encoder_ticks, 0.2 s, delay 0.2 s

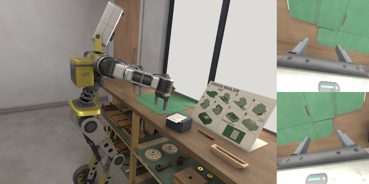R joints 74 49 -85 103 80 -83 54, 437 -202 856, 0 6 -100, 0 -100 -6, 90. L joints 75 36 -86 100 79 -85 64, 436 119 855, -1 -5 -100, 0 -100 5, 90. Torso joints 393. Base. Camera -355 -1137 1330, 51 81 -30, 85 -52 6
2893,2606,1080,3219,2964,1103,2659,90,2897,2456,1073,3189,2942,1082,2776,90,393,0,0,2048

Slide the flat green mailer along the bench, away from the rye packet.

2882,2594,1080,3181,2959,1122,2634,90,2887,2418,1071,3139,2931,1098,2765,90,393,0,0,2048
